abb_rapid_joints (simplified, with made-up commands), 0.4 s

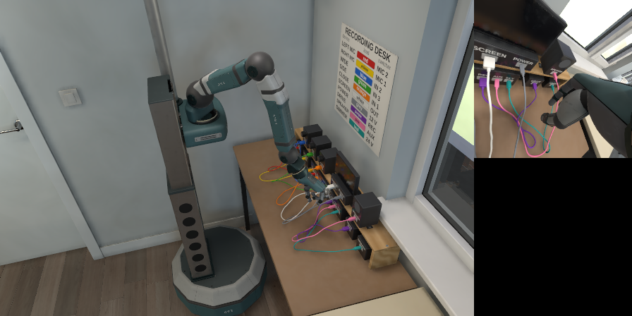R joints 46 54 114 -25 -3, 427 -364 182, -3 -2 -100, 72 -69 -1, 11, tips 15 27 124, 15 64 125, 6 43 74. Torso joints 804. Base. Camera -13 -1339 1219, 12 79 -60, 97 -21 -9
MoveAbsJ [46.3,54.1,114.3,-25.0,-2.8], v10, fine, tool0;
g_MoveTo 11.0;
Set_thumb [15.4,27.5,124.3];
Set_index [15.5,63.8,125.1];
Set_middle [6.1,43.1,74.3];
Set_torso [803.7];
Set_base [0.0,0.0,0.0];

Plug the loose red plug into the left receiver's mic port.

MoveAbsJ [44.7,54.3,117.4,-31.0,14.9], v60, fine, tool0;
g_MoveTo 4.7;
Set_thumb [15.5,31.8,124.3];
Set_index [15.5,60.8,125.1];
Set_middle [6.0,43.1,74.4];
